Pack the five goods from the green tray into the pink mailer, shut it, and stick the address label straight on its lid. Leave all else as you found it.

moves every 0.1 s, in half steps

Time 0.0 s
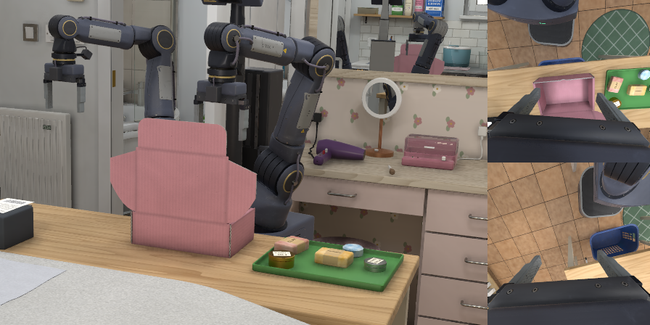C512 R372579818500600500586500449110e433532866 L487577717500600500586500449110e544532769

R501498502 L501500502
B501505505
B503518516
R506498498 B505534530
R511496494 B506546540
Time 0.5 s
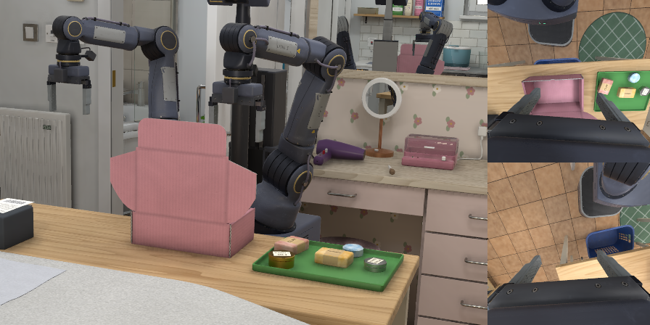C512 R380579806500600500589500454110e437532860 L500577712500600500589500455110e552532767

B507552546
B506549544
B505538535
B503522521
hold
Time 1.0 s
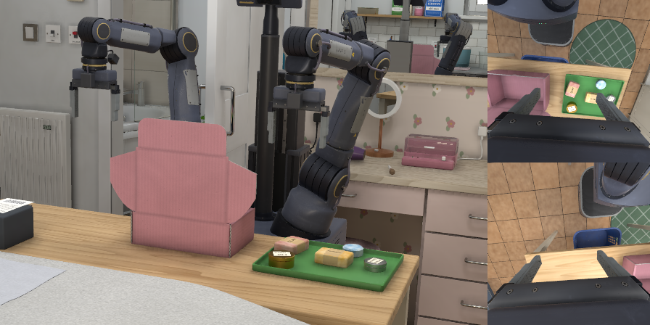C512 R401579780500600500594500466110e451532839 L531577702500600500594500466110e577532763

hold
hold
hold
hold
hold
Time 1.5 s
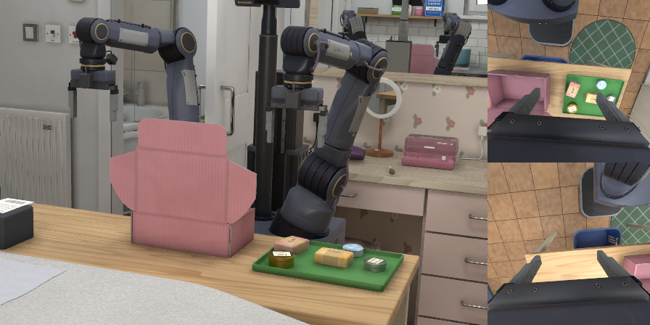C512 R400579781500600500594500466110e450532839 L530577702500600500594500466110e577532763

hold
hold
R500490502e500490500 L500490502e500490500
R500474502e500474500 L500474502e500474500
R502458502e500460500 L500458502e500460500
R502454502e500456500 L502454502e500456500
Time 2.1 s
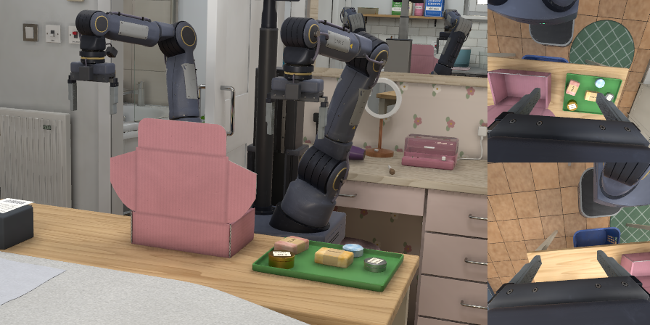C512 R400573781500600500594500465110e450527839 L530571702500600500594500466110e577528763

R502460502e500458500 L502460502e500458500
R500476502e500472500 L502476502e500472500
hold
hold
hold
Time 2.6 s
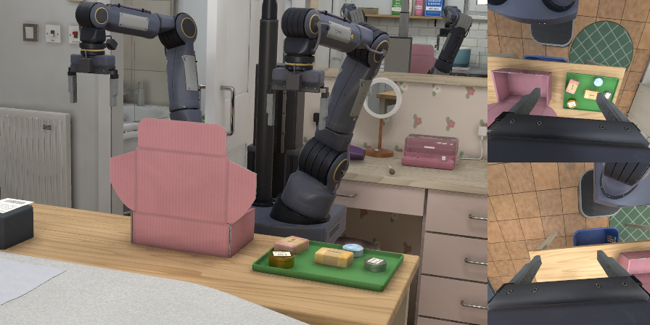C512 R400569781500600500594500465110e451521839 L530567702500600500594500466110e577522763

hold
L500498502
E493505
E477518
E460530
E457533
hold
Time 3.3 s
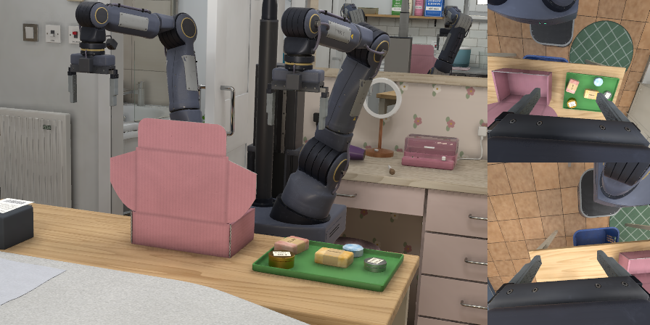C512 R400569781500600500594500465110e451521839 L530567702500600500594500466110e577522763

hold
hold
hold
hold
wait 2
L500518483497508503491
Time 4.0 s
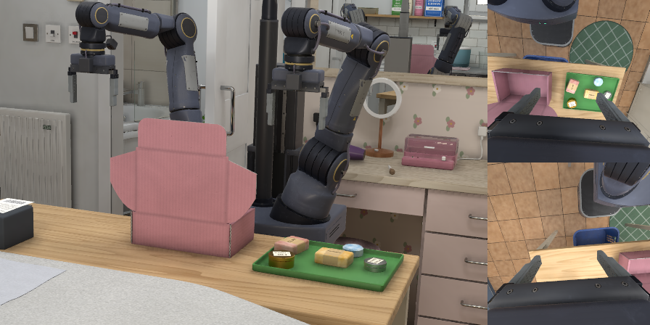C512 R400569781500600500594500465110e451521839 L530567702500600500594500466110e577522763

L500540464492516507473
L498568441487526511500
L497584427483534512464
L497592418481538513500
L497594414482540515500
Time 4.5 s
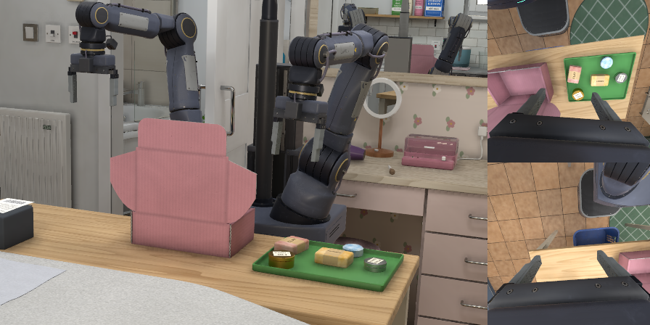C512 R400569781500600500594500465110e451521839 L529585686490599491582503443083e576523759

L498594416482538515500
L497594414480538516500
L497592418480538516500
L495588421480538516500
L498568439485528512500
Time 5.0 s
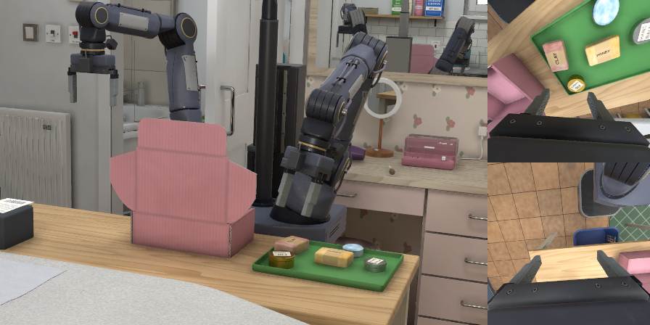C512 R400569781500600500594500465110e451521839 L528609665472594482558502419074e574528743

L499548456488520508500
L499522479493510505500
hold
hold
L501498502
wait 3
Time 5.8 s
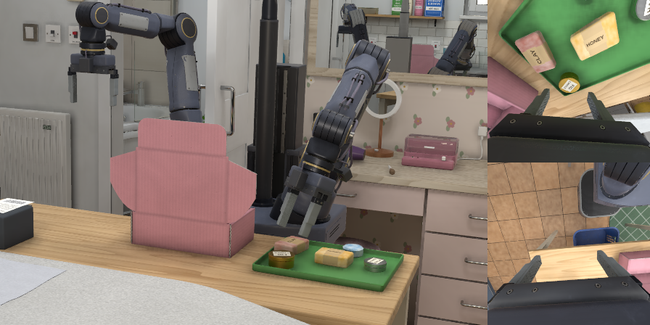C512 R400569781500600500594500465110e451521839 L527616659466592480550500414074e574532737

hold
hold
L496504499502500495505
L490510495506500492506
L484516491508502487500
L486518490507502485500
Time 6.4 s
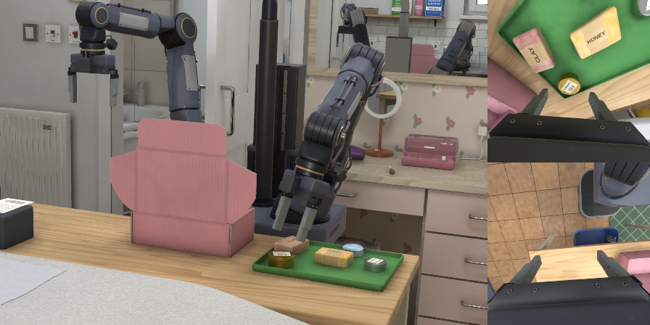C512 R400569781500600500594500465110e451521839 L525619657473595485550500413080e571533734

L487520494506500487500
L492520496
L495524498501500497500
L495528498
L492530496
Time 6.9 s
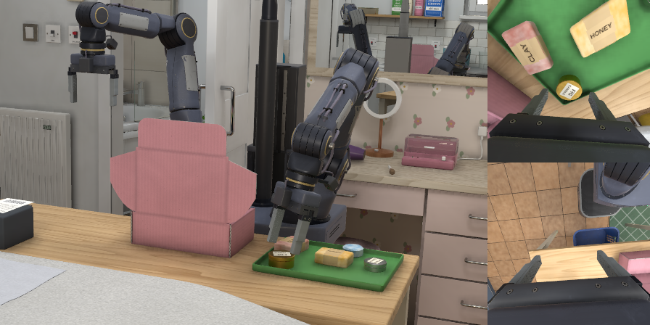C512 R400569781500600500594500465110e451521839 L523625656478597487550500413080e566536729

L493528498
L496524499
L497518499
hold
hold
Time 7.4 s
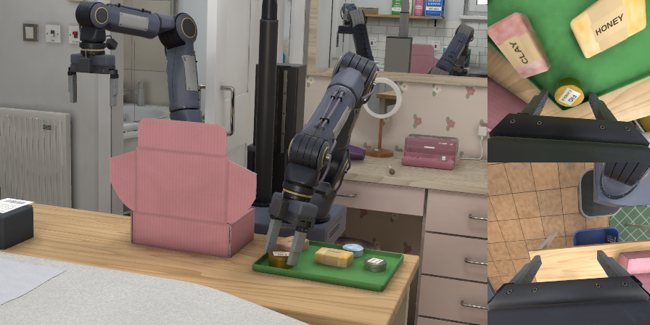C512 R400569781500600500594500465110e451521839 L522630655478597487550500413080e565538726

L501498502500500500471
hold
hold
hold
hold
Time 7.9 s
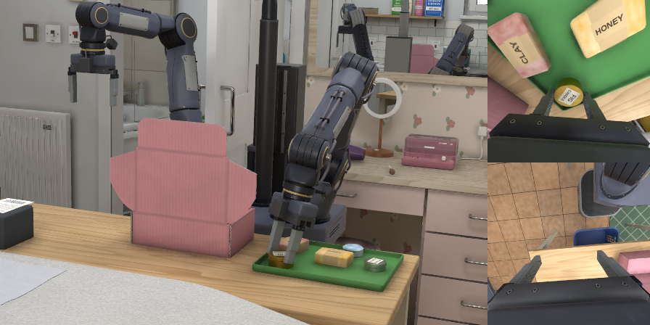C512 R400569781500600500594500465110e451521839 L522630655478597487550500413055e565538726

hold
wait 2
L501478502
L499456504500498500500
L499438522500494500500
L496430542500488500500
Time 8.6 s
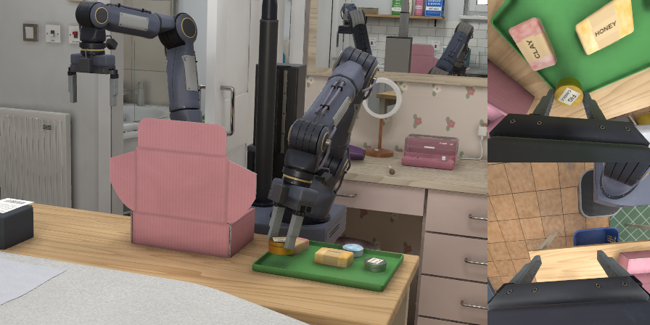C512 R400569781500600500594500465110e451521839 L521621658478597486552500415055e566535730

L480432564500480500500
L462438579500474500500
L440450583500470500500
L424460578501466502500
L412474574501462502500
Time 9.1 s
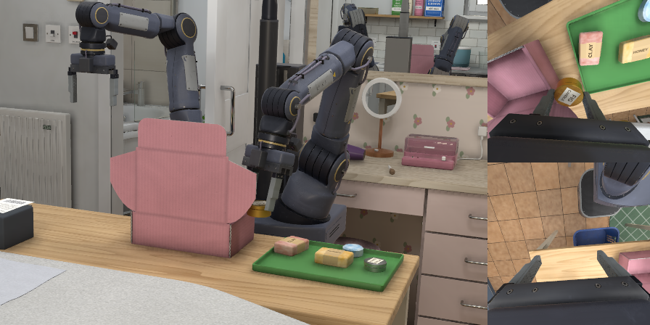C512 R400569781500600500594500465110e451521839 L507608677482596481573500432055e565525746

L411486572500458500500
L413498578502454499500
L424506578501456502500
L449508565501464502500
L472508548501474502500
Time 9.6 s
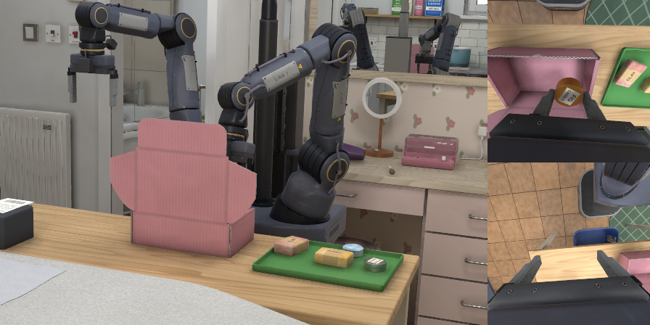C512 R399569781500600500594500466110e450521839 L489608696490597476592500462055e555523751

L488504526500486500500
R503498501 L497500510
hold
hold
hold
L504518505501498502500
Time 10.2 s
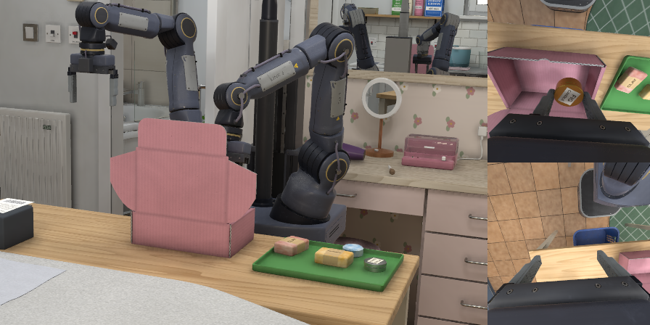C512 R399569781500600500594500465110e450521839 L488609698491597475594500465055e553522752

L507540508
L507560508
L504570505
L503568501
L503554501
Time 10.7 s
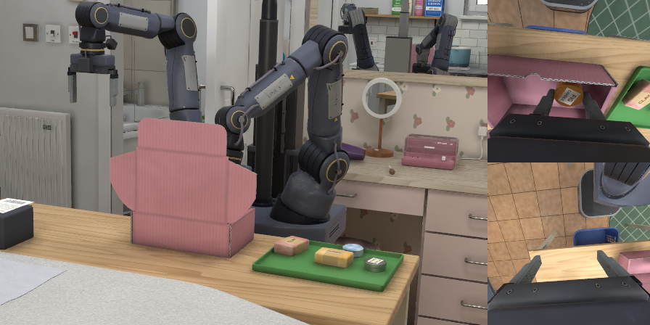C512 R399569781500600500594500465110e450521839 L488624699491597476594501466055e549524749

L503538501
L503530503500500500510
L501514502500498500509
L501504502
L501498502500500500500
